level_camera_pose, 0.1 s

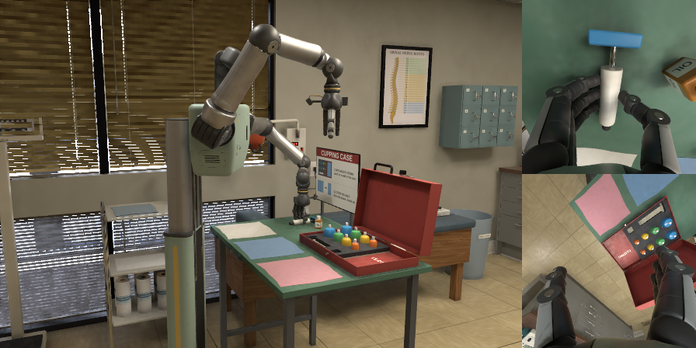R 260 98 1609, 0 100 0, 17 0 98, 126, tips 0 -75 145, 23 74 147, 0 74 147, -23 74 147. L 221 604 2262, 0 100 2, 44 2 -90, 24, tips 0 22 145, 23 -20 147, 0 -20 147, -23 -20 146. Base. Camera 631, 0 15 99, 100 0 0
R565524652500600500517500598126t500500500i500500500m500500500r500500500 L555651816500600502544502410024t500500500i500500500m500500500r500500500 B500500500

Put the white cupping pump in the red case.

L555648816500600502544502410009t500484495i500508497m500509498r500508497
